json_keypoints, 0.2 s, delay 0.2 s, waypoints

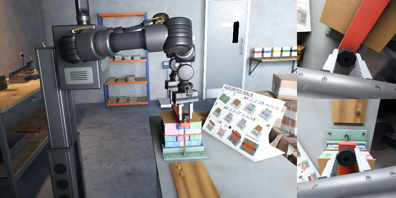R 501 -155 204, 0 0 -100, -96 -27 0, 40. L 496 102 204, 0 0 -100, -96 -27 0, 40. Base. Camera 308 -1192 583, 3 96 -27, 100 -4 -3
{"right": {"points": [501.4, -154.4, 323.9, 530.4, -146.5, 203.9, 472.4, -162.6, 204.0]}, "left": {"points": [496.5, 102.3, 323.9, 467.2, 94.3, 204.0, 525.2, 110.5, 203.9]}, "base": [0.0, 0.0, 0.000]}

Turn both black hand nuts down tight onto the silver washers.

{"right": {"points": [501.7, -152.4, 323.9, 522.4, -168.3, 203.9, 480.6, -136.8, 204.0]}, "left": {"points": [496.5, 102.3, 324.3, 475.4, 118.2, 204.4, 517.3, 86.9, 204.2]}, "base": [0.8, 0.0, 0.000]}
